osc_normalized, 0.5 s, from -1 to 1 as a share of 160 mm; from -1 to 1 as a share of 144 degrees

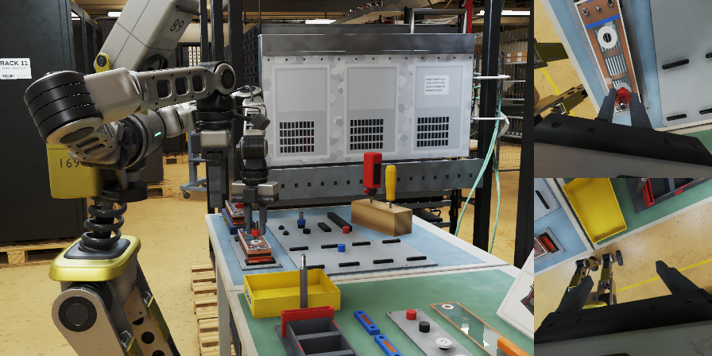R 273 -297 230, 0 0 -100, 0 -100 0, 110. L 341 33 69, 0 0 -100, 94 -33 0, 24. Base. Camera 339 -1243 424, 3 98 -17, 100 -3 -2

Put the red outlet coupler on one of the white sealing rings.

[0.000, 0.000, 0.000, 0.000, 0.000, 0.000, -1.00, 0.003, 0.004, -0.073, -0.001, -0.001, 0.013, 0.73, 0.000, 0.000, 0.000]
